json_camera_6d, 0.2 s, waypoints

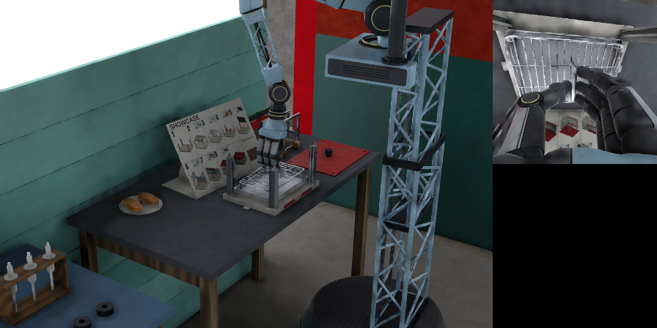R 97 -4 2865, -8 95 29, -55 20 -81, 2, tips 0 -16 175, 30 10 178, 0 10 178, -30 9 178. Base. Camera 1275, 0 -92 -40
{"arm": {"position": [0.097, -0.004, 2.865], "rotation": [0.829, 0.229, -0.511, -0.554, 0.201, -0.808], "gripper": 0.002, "thumb": [0.000, -0.016, 0.175], "index": [0.030, 0.010, 0.178], "middle": [0.000, 0.010, 0.178], "ring": [-0.030, 0.009, 0.178]}, "base": [0.000, 0.000, 0.000]}

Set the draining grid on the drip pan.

{"arm": {"position": [0.098, 0.004, 2.870], "rotation": [0.832, 0.227, -0.507, -0.546, 0.170, -0.820], "gripper": 0.000, "thumb": [0.000, -0.007, 0.172], "index": [0.030, 0.004, 0.176], "middle": [0.000, 0.004, 0.176], "ring": [-0.030, 0.001, 0.174]}, "base": [0.000, 0.000, 0.000]}
